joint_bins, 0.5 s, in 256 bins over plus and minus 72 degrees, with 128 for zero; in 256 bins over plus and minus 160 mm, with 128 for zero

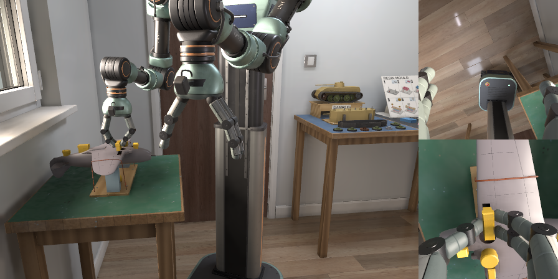R joints -19 12 123 9 -103 69, 317 -286 155, 2 -5 -100, 46 -88 5, 9, tips 0 -13 145, 12 13 146, -12 13 146. L joints 41 -13 67 -10 -108 95, 605 131 266, 0 0 -100, 0 -100 0, 126, tips 0 75 145, 12 -74 147, -12 -74 147. Torso joints 919. Base. Camera 1111 357 428, -89 -36 -26, -38 93 -1

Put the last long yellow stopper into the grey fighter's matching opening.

127 125 127 123 131 124 0 128 128 128 128 128 128 128 128 128 128 128 128 128 128 128 255 128 128 128 128 128 128 128 128 128 128 128 128 128
